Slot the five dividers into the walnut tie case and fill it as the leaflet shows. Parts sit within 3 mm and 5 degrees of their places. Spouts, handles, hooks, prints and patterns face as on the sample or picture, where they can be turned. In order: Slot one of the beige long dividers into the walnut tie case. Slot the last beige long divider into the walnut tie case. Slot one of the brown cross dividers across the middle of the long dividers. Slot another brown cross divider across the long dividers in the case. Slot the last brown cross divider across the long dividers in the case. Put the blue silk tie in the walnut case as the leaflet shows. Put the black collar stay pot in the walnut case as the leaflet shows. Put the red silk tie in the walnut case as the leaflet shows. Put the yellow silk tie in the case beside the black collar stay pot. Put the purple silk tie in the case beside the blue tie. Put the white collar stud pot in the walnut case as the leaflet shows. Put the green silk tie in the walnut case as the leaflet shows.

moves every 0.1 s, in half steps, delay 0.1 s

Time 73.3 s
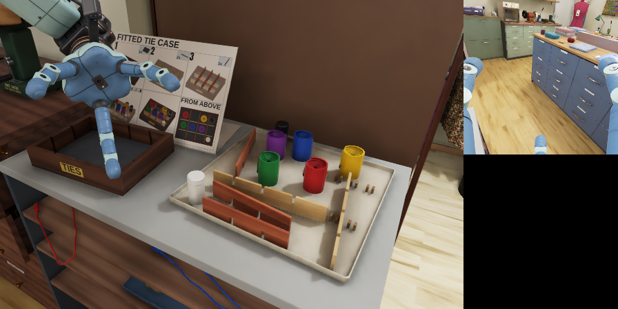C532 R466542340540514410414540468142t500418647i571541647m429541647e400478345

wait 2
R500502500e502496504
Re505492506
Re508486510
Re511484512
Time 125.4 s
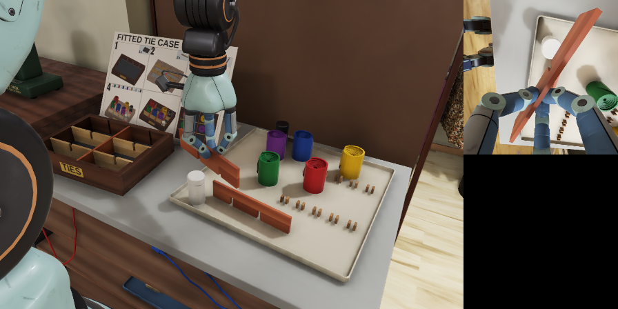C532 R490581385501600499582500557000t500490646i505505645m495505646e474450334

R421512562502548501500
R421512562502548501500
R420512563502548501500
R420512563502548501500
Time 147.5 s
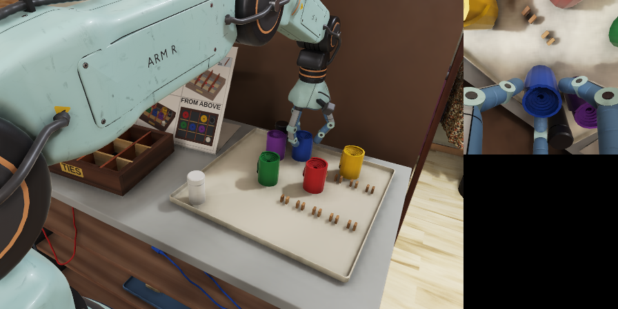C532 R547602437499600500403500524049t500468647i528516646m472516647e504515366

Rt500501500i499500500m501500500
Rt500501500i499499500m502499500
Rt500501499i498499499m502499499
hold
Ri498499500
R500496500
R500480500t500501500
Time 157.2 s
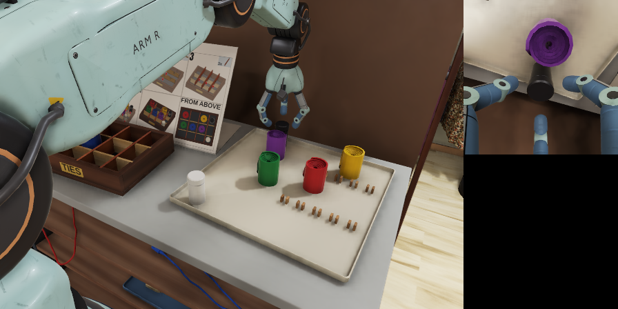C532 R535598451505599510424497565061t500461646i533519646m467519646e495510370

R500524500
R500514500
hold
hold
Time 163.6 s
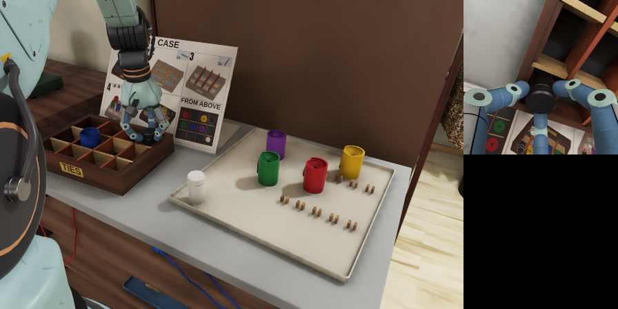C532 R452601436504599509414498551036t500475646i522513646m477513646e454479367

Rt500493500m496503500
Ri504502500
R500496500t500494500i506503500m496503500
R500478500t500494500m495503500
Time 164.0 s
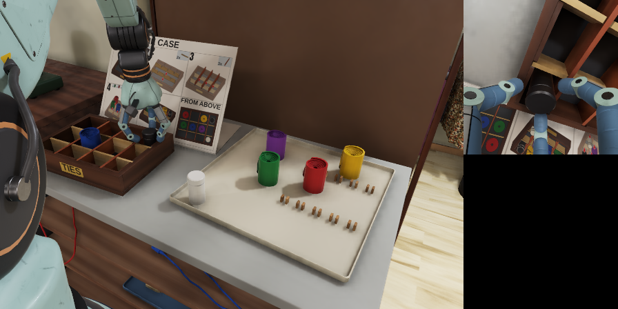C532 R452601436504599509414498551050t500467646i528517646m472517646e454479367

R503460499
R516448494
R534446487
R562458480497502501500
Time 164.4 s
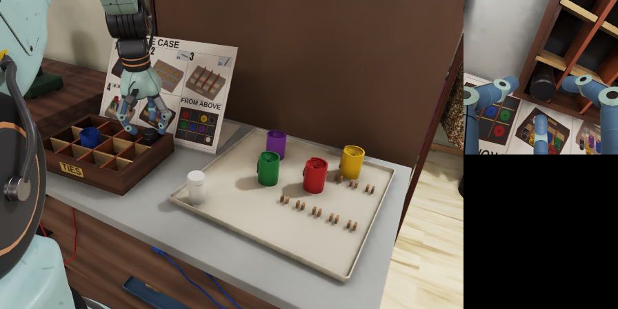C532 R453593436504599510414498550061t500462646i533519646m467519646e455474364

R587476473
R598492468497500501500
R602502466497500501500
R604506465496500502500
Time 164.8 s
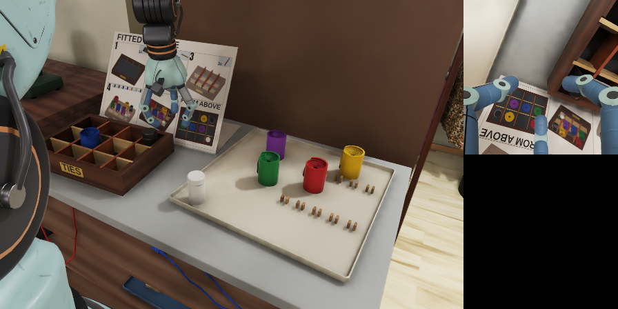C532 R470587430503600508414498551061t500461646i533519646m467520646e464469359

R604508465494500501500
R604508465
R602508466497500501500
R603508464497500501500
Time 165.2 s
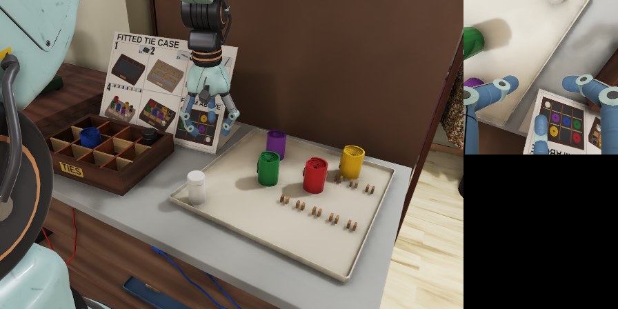C532 R493589423502600505414499551061t500461646i533519646m467520646e475469357

R603506464496500499500
R602506466
R602508466497500501500
R603508467497500501500
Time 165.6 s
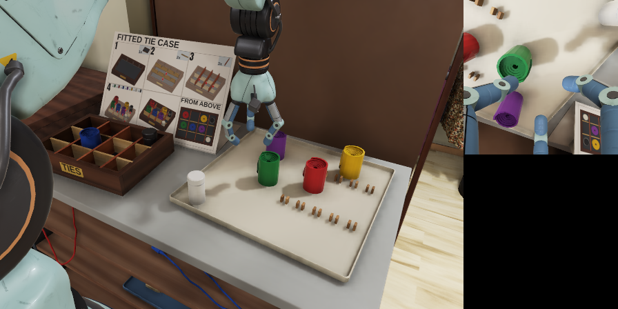C532 R516590415501600503414499551061t500461646i533519646m467520646e487471354

R602508466496500499500
R595508468
R584506473497500501500
R564504478
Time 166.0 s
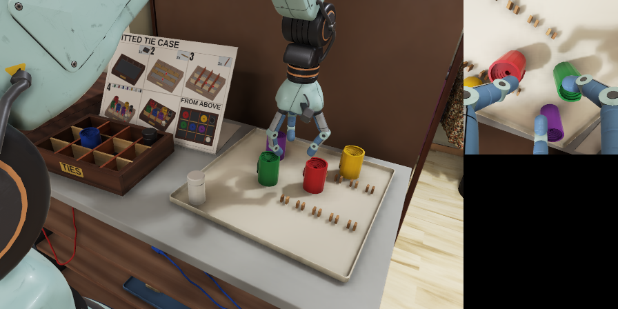C532 R538592408500600501414499551061t500461646i533519646m467520646e499476351

R542504485
R522502493
R507500497
hold
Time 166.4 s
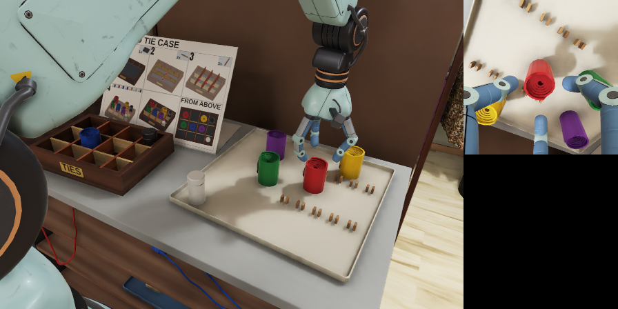C532 R549593404499600500414499551061t500461646i533519646m467520646e504480350

hold
R500512500
R500526500
R502534501
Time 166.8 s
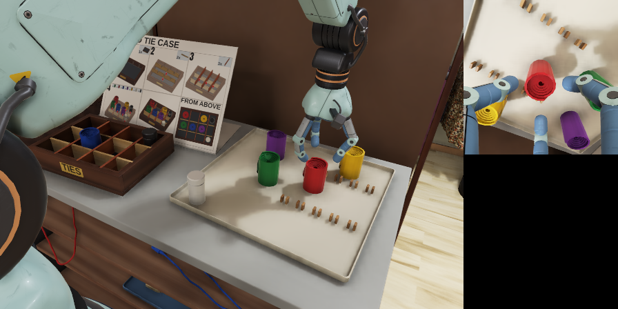C532 R549594404500600500414500551061t500461646i533519646m467520646e504480350

R501534503
R500530500
R498522499
R498512499
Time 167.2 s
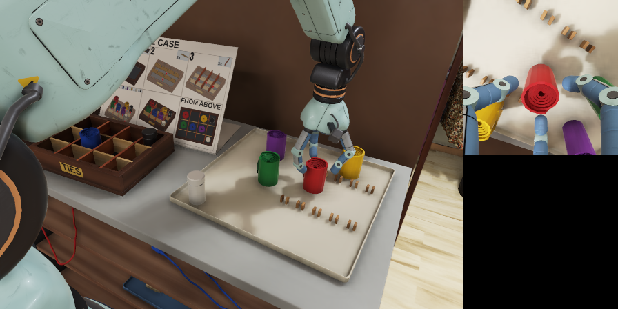C532 R549601405499600500414500551061t500461646i533519646m467520646e506484352

hold
hold
hold
Rt500511500i491495500m509494500
hold
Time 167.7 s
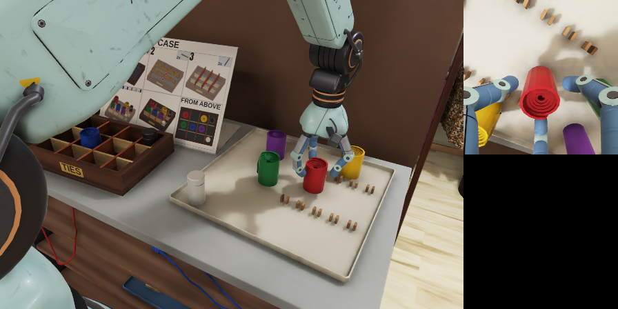C532 R549602404500600500414500551061t500461646i533519646m467520646e506485353

Rt500504500i497498500m503498500
Rt500501500i498499500m501499500
Ri498499500m501500500
Rt500502500
Rm502499500
hold
R500490500
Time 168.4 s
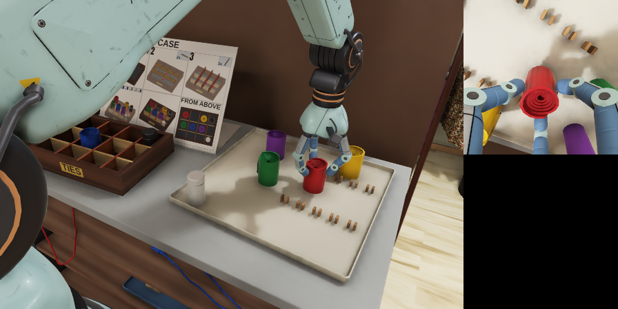C532 R549602404500600500414500551045t500470647i526515647m473516646e506485352

R500470500
R500444500t500501500
R496420502500502500500
R480416508500512500500
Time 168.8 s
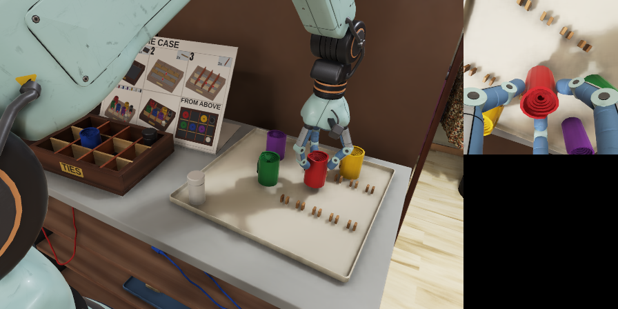C532 R549596404500600500414500551044t500470647i525515647m473515646e505481351

R456426518500530500500m502499500
R431444525499548502500
R411464533499560502500
R402480539500566500500t500501500i498499500
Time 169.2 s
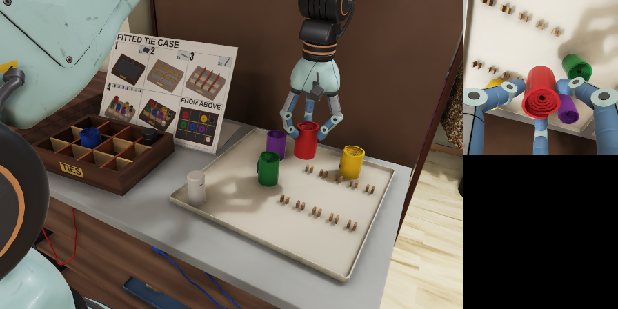C532 R539580408500600500427500568044t500470647i525515647m474515647e497471348

R399492540500570500500
R398498539499572502500t500502500
R398502539499570502500i498499499
R397504540501572503500
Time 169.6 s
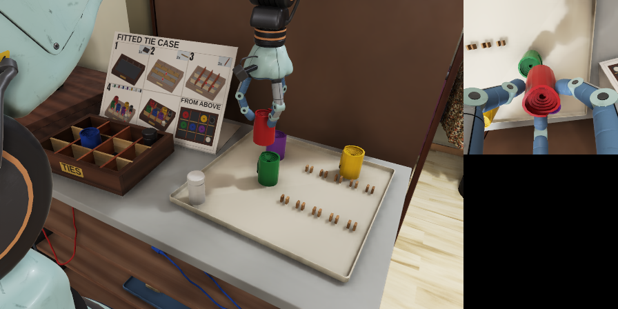C532 R517577416500600500471501596043t500471647i525514647m474515647e486467351

R397504540502572501500i498499499m502499499
R399504540500572500500
R398504539500572500500m502499500
R397504540502572501500
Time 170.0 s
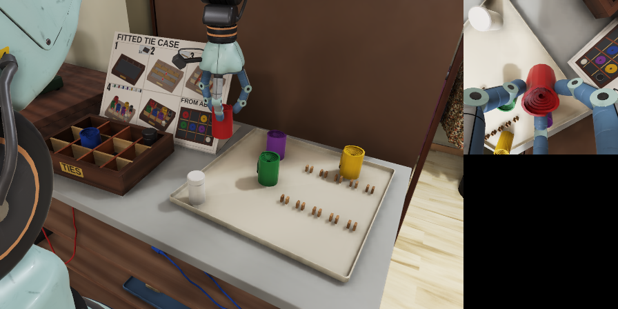C532 R494578424500600499524501597041t500471647i524514646m475515646e475467355

R398504539502572501500
R398504539502572501500
R398502539502570501500t500502499
R399504540501570503500
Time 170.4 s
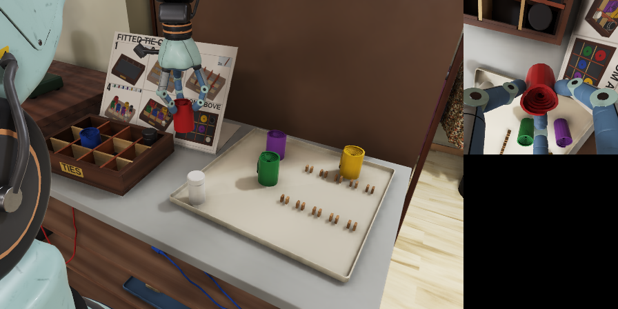C532 R471579433501600499571500570041t500471647i524514646m475514647e465470360

R399504540499572502500
R397504540500572500500
R397504540502572501500
R399504537502572501500
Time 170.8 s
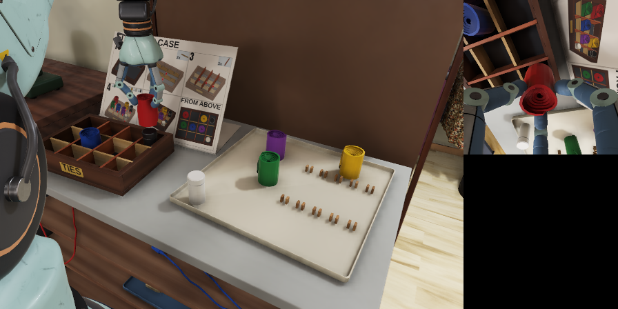C532 R449580441500600499597500523040t500473646i524514646m475514647e454477366

R398504539500572500500
R397504540500572500500
R397504540502572501500
R407506536502566501500
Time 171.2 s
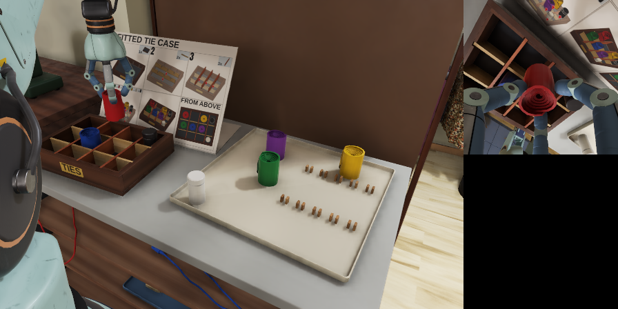C532 R426581450500600498595499470040t500473646i524514646m475514647e442487371

R422510529502554501500
R444518522500540500500
R469526513500522500500
R488526506502508501500
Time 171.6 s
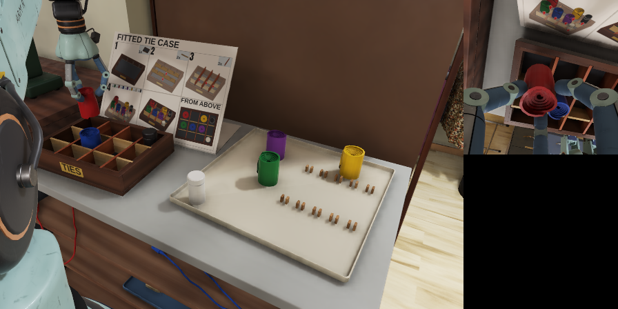C532 R409583456500600499575499434040t500473646i524514646m475514647e432502375

R499512502502502501500
hold
hold
R500500500
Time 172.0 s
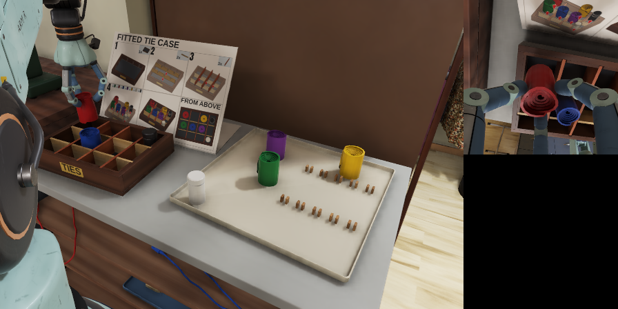C532 R407586457500600499572500431040t500473646i524514646m475514647e432505376

R500504500
R502512501494500501500
R503522502492500502500
R503534502494500501500
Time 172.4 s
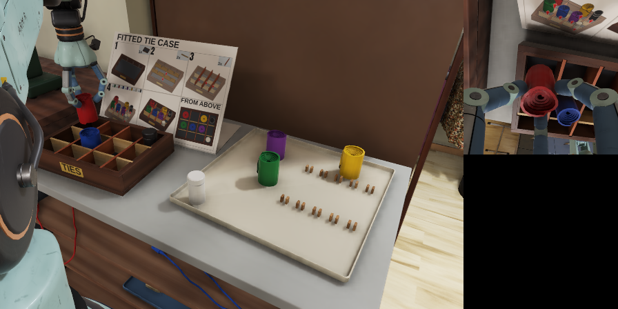C532 R407587457499600497572499431040t500473646i524514646m475514647e431508377

R502542501497500501500
R500542500
R500540500
R500528500
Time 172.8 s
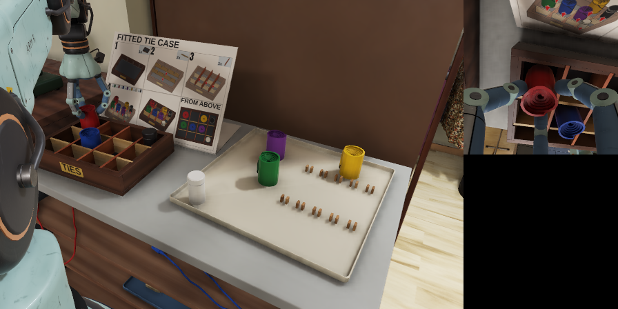C532 R408596457499600494572497431040t500473646i524514646m475514647e431517378

R500518500
R500508500
hold
Ri498499500
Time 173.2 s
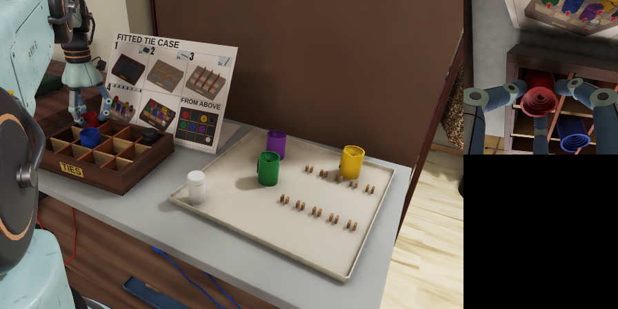C532 R408600457499600495572497431040t500473646i524514646m475514647e431519379

hold
Rt500500501i499499500
R500502500t500496501i503502500m498501500
Rt500491500i508504500m494504500
Rt500490500i509505500m492505500
Ri507504500
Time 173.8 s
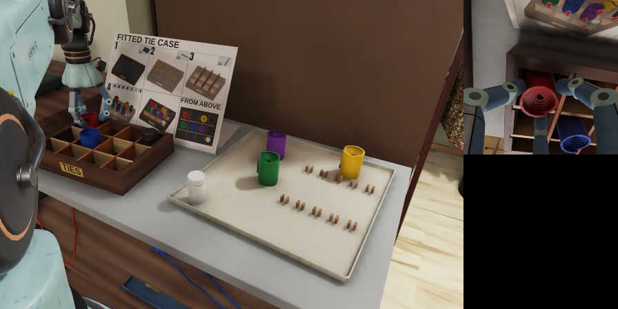C532 R408601457499600495572497431045t500469647i526515647m474515647e431520379

hold
hold
R500480500
R503460499
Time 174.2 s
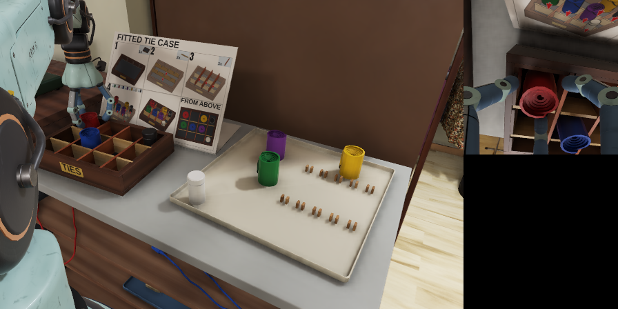C532 R408601457499600495572497431060t500462647i533519647m467519647e431520379

R515446496
R532446493
R559456485500498500500
R585472479500496500500
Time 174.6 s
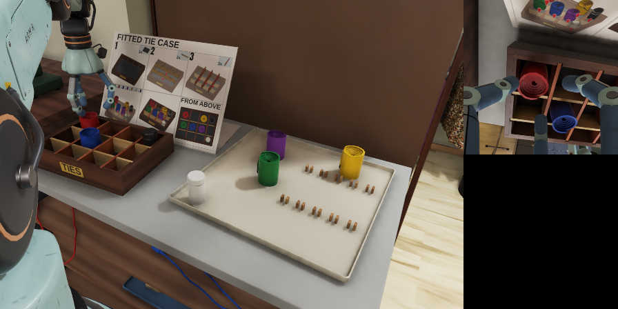C532 R411590456499600495572497431060t500462647i533519647m467519647e434509377

R600486475500496500500
R603498474
R602502476500498500500
R602504476501496498500
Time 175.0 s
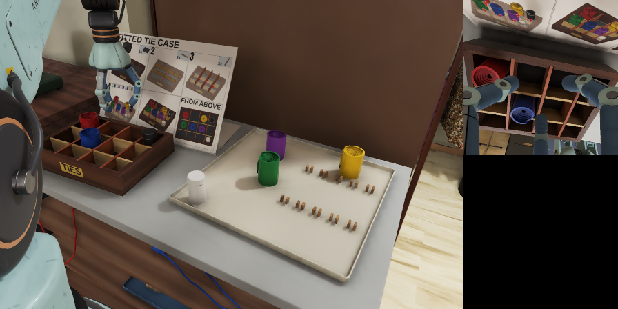C532 R432587451499600495574498433060t500462647i533519647m467519647e445493374

R603504474501496498500
R603504474
R602504476500498500500
R603504474500496500500
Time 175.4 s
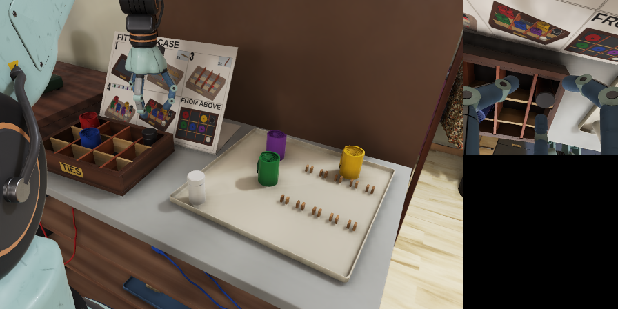C532 R455588446499600496575498434060t500462647i533519647m467519647e457486371

R603504474501496498500
R602504476501496498500
R602504476
R601504473500498500500
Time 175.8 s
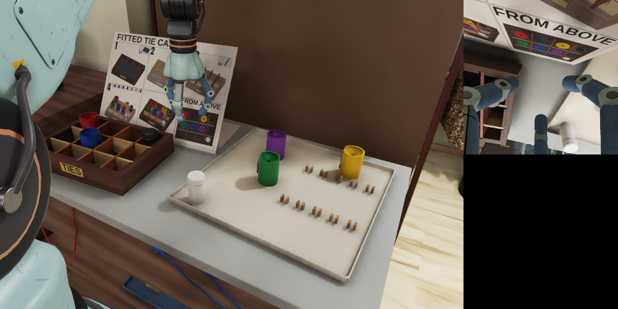C532 R477589441499600497577499437060t500462647i533519647m467519647e468483368

R601504473501496498500
R602504476501496498500
R602504476
R602504476501496498500
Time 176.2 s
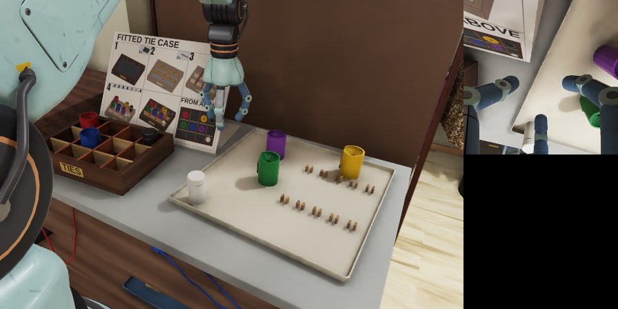C532 R500590435499600498579499438060t500462647i533519647m467519647e480483365

R603504474
R604504472501496498500
R603506474
R602506476500498500500
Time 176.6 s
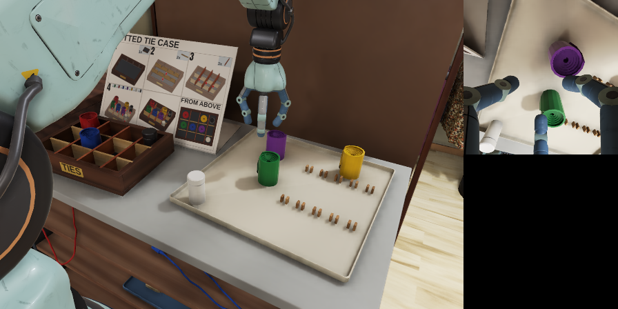C532 R523590430499600498580500441060t500462647i533519647m467519647e491485363

R602504476500496500500
R603504474501496498500
R603504474
R600504475501498498500
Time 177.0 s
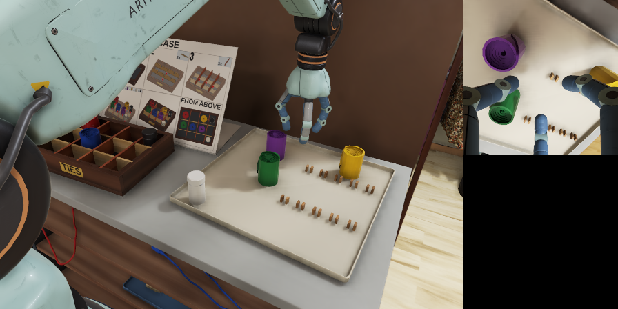C532 R546591424499600499582500443060t500462647i533519647m467519647e502493360

R595504476501496498500
R582504479
R564504486
R543502491501498498500
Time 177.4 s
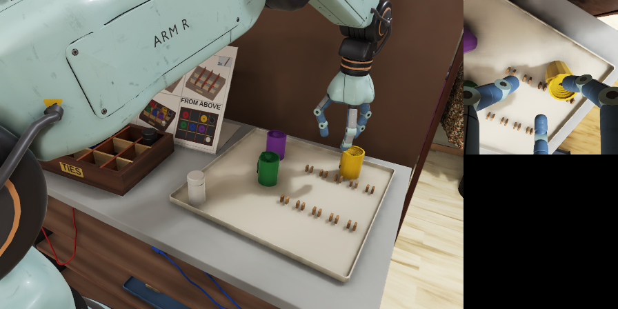C532 R566592419499600499583500444060t500462647i533519647m467519647e513504357

R521500495
R507500497500500500500
hold
hold
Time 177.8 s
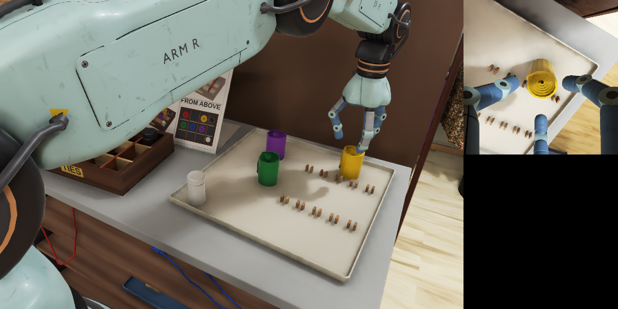C532 R572592418499600500583500445060t500462647i533519647m467519647e516509356

R500514500
R500526500
R500534500
R501532503
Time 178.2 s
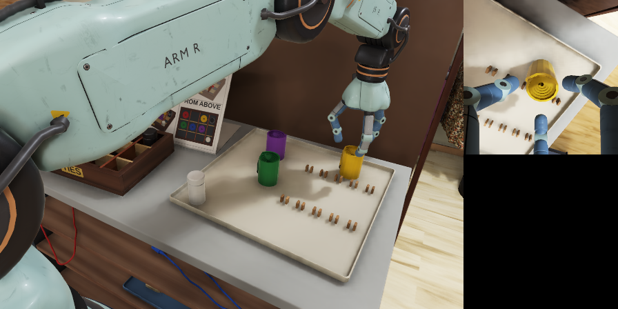C532 R572595418499600500583500445060t500462647i533519647m467519647e516511356

R500530500
R500524500
R500514500
hold
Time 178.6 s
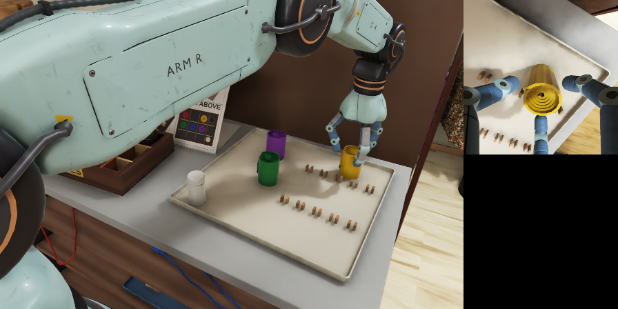C532 R572602418499600500583500445060t500462647i533519647m467519647e517515357

hold
hold
Rt500511500i491495500m509494500
Rt500502500i498499500m502499500
Rt500504500i496498500m504498500
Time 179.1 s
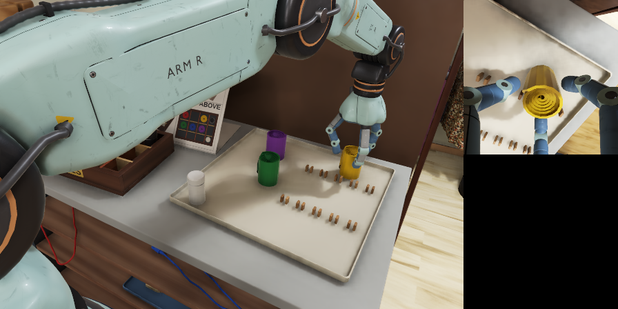C532 R572602418499600500583500445053t500467647i530517647m470517647e517516357

Rt500505500i495497500m505497500
Rt500504499i497499499m503498499
hold
Rt500502499i498499499m502499499
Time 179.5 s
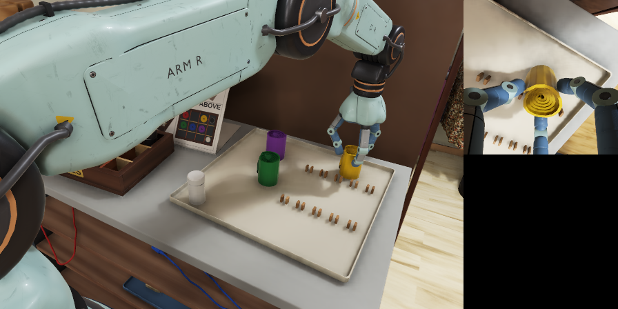C532 R572602418499600500583500445045t500470647i527515647m473515647e517516357

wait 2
Rm502499500
R500488500
R500468500
R494450501500496500500
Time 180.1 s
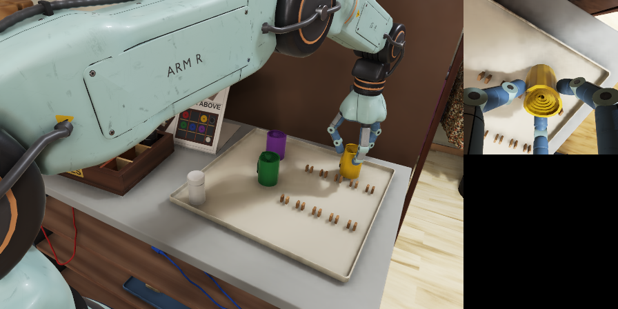C532 R572601418499600500583500445044t500471646i526515646m474515647e517515357

R486438503500492500500
R462440505500480500500
R432450514500464500500
R409464519500452500500
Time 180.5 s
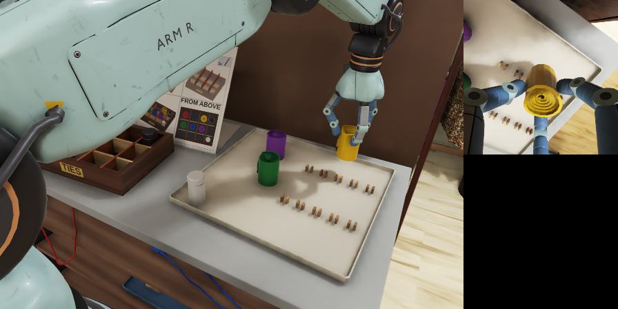C532 R566588419500600500589500455043t500471646i526515646m474515647e513503356

R399476520500446500500
R394482519499442502500
R391482520499442502500
R393484521500444500500
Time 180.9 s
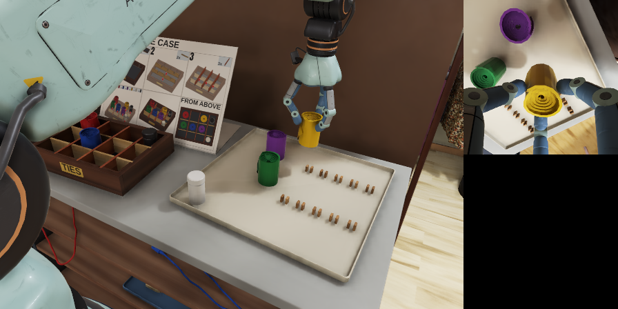C532 R544583423500600500600500495043t500471646i526515646m474515647e502487357

R393482521500444500500
R393482521499444502500
R396484520499444502500
R393484521499442502500
